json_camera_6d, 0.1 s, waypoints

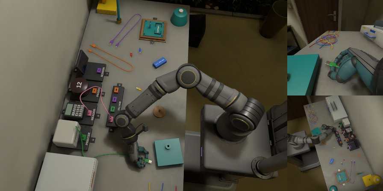R 12 283 1031, 64 53 56, -31 84 -43, 4, tips 16 27 90, 16 50 91, 5 37 57. Base. Camera 1047, 4 -44 -90
{"arm": {"position": [0.012, 0.283, 1.031], "rotation": [0.702, -0.101, -0.705, -0.314, 0.844, -0.434], "gripper": 0.004, "thumb": [0.016, 0.027, 0.090], "index": [0.016, 0.050, 0.091], "middle": [0.005, 0.037, 0.057]}, "base": [0.000, 0.000, 0.000]}

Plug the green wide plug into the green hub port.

{"arm": {"position": [0.013, 0.284, 1.033], "rotation": [0.700, -0.100, -0.707, -0.315, 0.845, -0.432], "gripper": 0.000, "thumb": [0.016, 0.044, 0.080], "index": [0.019, 0.032, 0.079], "middle": [0.005, 0.037, 0.055]}, "base": [0.000, 0.000, 0.000]}
